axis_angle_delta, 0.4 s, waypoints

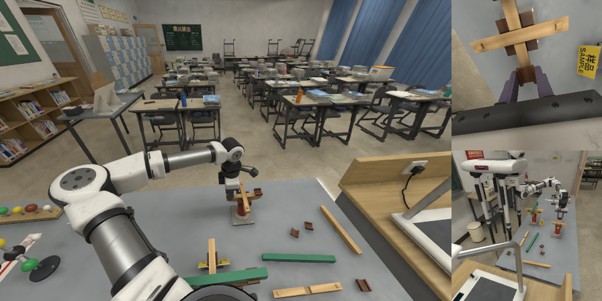R 647 -71 171, 0 1 -100, -100 1 0, 29. Base. Camera 257 -10 681, 80 -9 -59, -11 -99 0

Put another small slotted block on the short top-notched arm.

position: 0.0 0.0 -0.2; rotation: -0.50 -0.55 -0.67 0.8; gripper: 4.4
base: 0.0 0.0 0.0
